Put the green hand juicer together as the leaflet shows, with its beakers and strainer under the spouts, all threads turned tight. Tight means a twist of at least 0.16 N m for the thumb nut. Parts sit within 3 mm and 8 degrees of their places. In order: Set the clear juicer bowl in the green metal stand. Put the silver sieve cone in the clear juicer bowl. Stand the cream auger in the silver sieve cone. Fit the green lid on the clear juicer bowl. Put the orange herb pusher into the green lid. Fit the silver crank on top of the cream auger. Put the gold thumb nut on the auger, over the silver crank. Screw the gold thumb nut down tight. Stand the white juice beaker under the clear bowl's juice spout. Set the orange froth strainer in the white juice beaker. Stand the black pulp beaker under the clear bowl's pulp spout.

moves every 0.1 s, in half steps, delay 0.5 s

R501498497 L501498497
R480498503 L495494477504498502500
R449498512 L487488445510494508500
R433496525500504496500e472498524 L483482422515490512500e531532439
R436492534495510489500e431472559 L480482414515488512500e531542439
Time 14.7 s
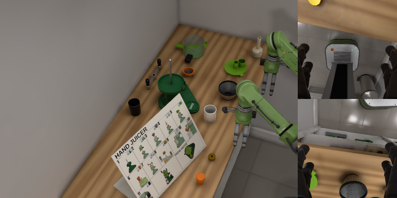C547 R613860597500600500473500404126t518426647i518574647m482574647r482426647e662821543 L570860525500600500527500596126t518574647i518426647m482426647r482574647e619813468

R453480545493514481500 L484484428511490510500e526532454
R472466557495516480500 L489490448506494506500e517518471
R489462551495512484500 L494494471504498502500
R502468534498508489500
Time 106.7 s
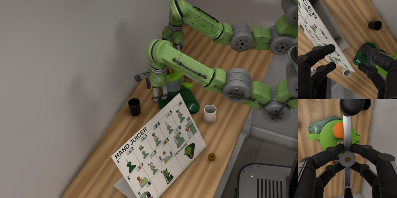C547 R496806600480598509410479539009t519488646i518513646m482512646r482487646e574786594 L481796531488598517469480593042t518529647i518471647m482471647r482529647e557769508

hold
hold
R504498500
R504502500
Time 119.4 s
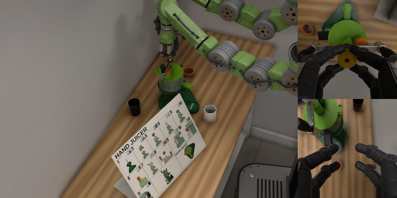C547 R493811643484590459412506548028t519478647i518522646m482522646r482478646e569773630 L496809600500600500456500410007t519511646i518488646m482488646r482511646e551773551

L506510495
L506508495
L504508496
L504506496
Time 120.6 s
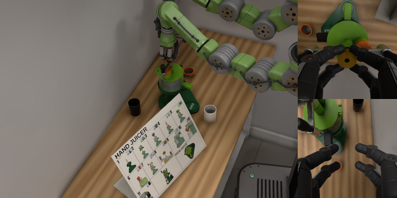C547 R494811643484590459412506548028t519478647i518522646m482522646r482478646e569773630 L497814600500600500456500410006t519511646i518488646m482488646r482511646e551777551

hold
L504498494500508500500
L502498495500544500500
L502498495500582500500
L504498494500604500500
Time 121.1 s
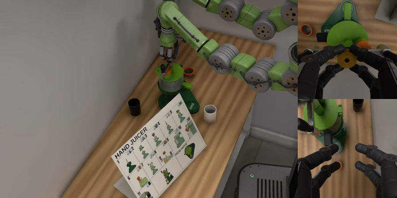C547 R493811643484590459412506548028t519478647i518522646m482522646r482478646e569773630 L497814600500600500456500410006t519511646i518488646m482488646r482511646e551777551

L504498494500608500500
L504498494500608500500
L504498494500608500500
L504498494500608500500
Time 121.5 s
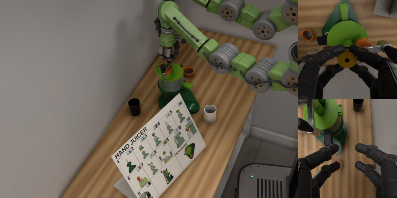C547 R494811643484590459412506548028t519478647i518522646m482522646r482478646e569773630 L496814600500600500431500427006t519511646i518488646m482488646r482511646e551775551

L504498494500608500500
L504498494500608500500
L504498494500608500500
L504498494500608500500
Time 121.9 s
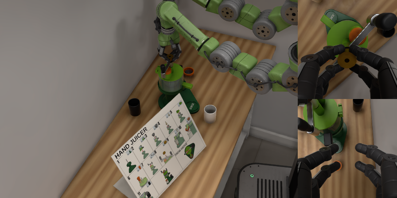C547 R493811643484590459412506548028t519478647i518522646m482522646r482478646e569773630 L496814600500600500400500497006t519510646i518488646m482488646r482511646e552772550

L504498494501608502500
L504498494501610502500
L503498492500610500500e497486499
L504498494500608500500
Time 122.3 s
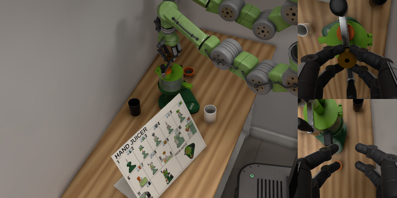C547 R493811643484590459412506548028t519478647i518522646m482522646r482478646e569773630 L496814600500600499428501569006t519510646i518488646m482488646r482511646e553769549

L502498495500608500500e498494501
L504498494500608500500e496498502
L502498495500608500500e498496501
L502498495500608500500e498494501
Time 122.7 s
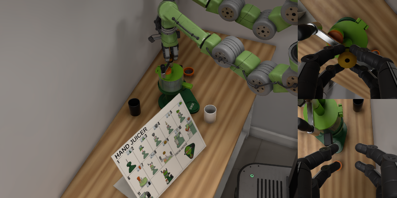C547 R493811643484590459412506548028t519478647i518522646m482522646r482478646e569773630 L497814600500600500499500600006t519511646i518489646m482489646r482511646e554765548

L503498492500600500500e496498502
L502498495500564500500t499488494i501516493m501515493r501486494
hold
Li501515493m501515493r501486494
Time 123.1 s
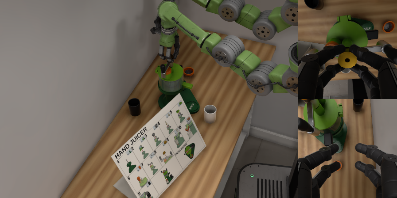C547 R493811643484590459412506548028t519478647i518522646m482522646r482478646e569773630 L497814600500600500577500564006t519511646i518489646m482489646r482511646e554764548

L502498495501500502500i501516493m501515493r501486494
Li501516493m501515493r501486494
Li501515493m501515493r501486494
Lt499491495i501512495m501511495r501490496
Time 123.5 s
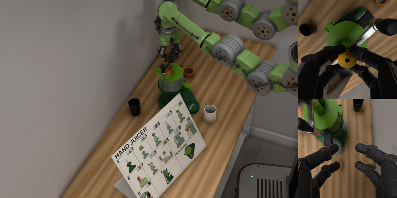C547 R493811643484590459412506548028t519478647i518522646m482522646r482478646e569773630 L497814600500600500595500530006t519511646i518489646m482489646r482511646e554764548

L502498495500498500500t500497499i500504499m500504499r500496499
Lt500501500i500499500m500499500r500501500
L502498495500496500500t500501500m500499500r500501500
L502498495500490500500t500501500i500498500m500498500r500501500
L502498495500456500500t500502500i500497500m500498500r500502500
L504500494500418500500t499505500i500494500m500494500r500506500
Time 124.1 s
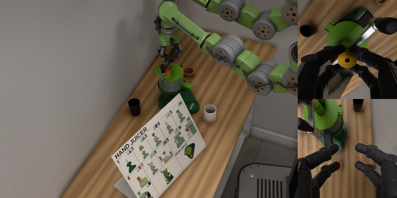C547 R493811643484590459412506548028t519478647i518522646m482522646r482478646e569773630 L497814600500600500595500530007t519512646i518488646m482489646r482512647e554764548

L504500496500396500500t499506499i500493500m500493500r500508499
L503498496500394500500t499505499i500495500m500495500
L504498498500394500500r500503500
L505498497500394500500t500500501m500499500
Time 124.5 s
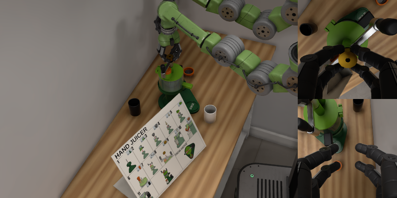C547 R493811643484590459412506548028t519478647i518522646m482522646r482478646e569773630 L496814600500600500593500537012t519514647i518487647m482487647r482514647e553765548

L504498496500394500500t500499500r500499500
L504498496501394502500t500499500r500499500
L504498496501394502500
L504500496500394500500
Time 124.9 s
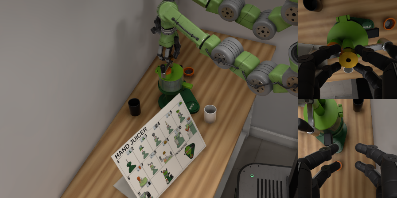C547 R493811643484590459412506548028t519478647i518522646m482522646r482478646e569773630 L496814600500600500544500590025t518521646i518480647m482480647r482521646e553769549

L503498496500392500500
L503498496500394500500
L504498496502394499500
Re496500502 L504498494500394500500e496498500
